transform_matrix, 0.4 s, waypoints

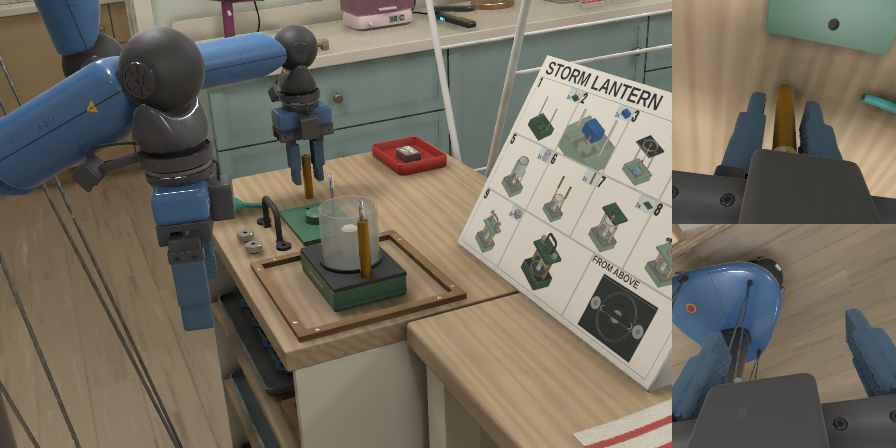R 312 -334 160, 1 0 -100, 0 -100 0, 94. L 451 287 43, 0 0 -100, -97 -25 0, 30. Base. Camera 404 -1068 539, 6 91 -40, 99 -10 -8
right matrix: 1.000 0.002 0.011 0.312 0.003 -1.000 -0.005 -0.334 0.010 0.005 -1.000 0.160; gripper: 0.094
left matrix: 0.247 -0.969 -0.001 0.451 -0.969 -0.247 0.003 0.287 -0.004 0.000 -1.000 0.043; gripper: 0.030
base: 0.000 0.000 0.000

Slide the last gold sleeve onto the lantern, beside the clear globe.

right matrix: 1.000 0.003 0.011 0.312 0.003 -1.000 -0.005 -0.334 0.011 0.005 -1.000 0.160
left matrix: 0.247 -0.969 0.000 0.451 -0.969 -0.247 0.004 0.287 -0.004 -0.001 -1.000 0.043; gripper: 0.000
